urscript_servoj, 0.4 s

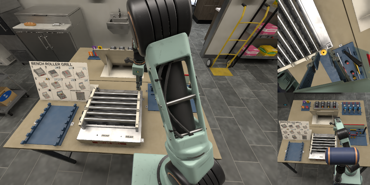R joints -36 33 -23 97 16 53 107, 514 163 180, 0 0 -100, 98 -18 0, 34. Torso joints 441. Base. Head 3 50. Camera -3 139 715, 64 3 -76, 5 -100 0
servoj([-0.6265, 0.5718, -0.4056, 1.6992, 0.2711, 0.9245, 1.8618])
rq_move(192)
set_torso([0.441])
set_base([0.000, 0.000, 0.0000])
set_head([0.0522, 0.8689])

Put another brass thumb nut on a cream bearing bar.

servoj([-0.4535, 0.5495, -0.3173, 1.7284, 0.2101, 0.8940, 1.3731])
